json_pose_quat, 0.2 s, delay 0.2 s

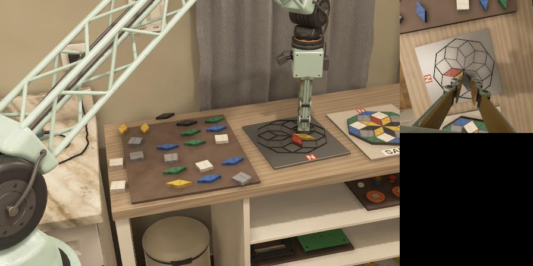R 971 278 53, -1 0 -100, 66 76 0, 25. Camera -43 -733 792, 47 74 -48, 83 -56 -6
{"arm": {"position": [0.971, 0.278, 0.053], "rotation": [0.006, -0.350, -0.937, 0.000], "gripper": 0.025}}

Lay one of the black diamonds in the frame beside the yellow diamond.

{"arm": {"position": [0.970, 0.279, 0.052], "rotation": [0.002, -0.350, -0.937, -0.004], "gripper": 0.021}}
